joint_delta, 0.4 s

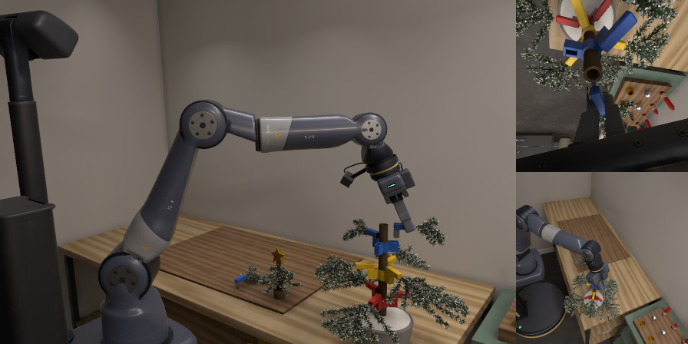R joints 51 35 54 -4 68 11, 433 -480 297, 19 -34 -92, 88 48 0, 11. Torso joints 507. Base. Camera -466 -814 590, 76 63 -18, 63 -77 -4

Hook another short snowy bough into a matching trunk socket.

R498498503499499501489 B500500500
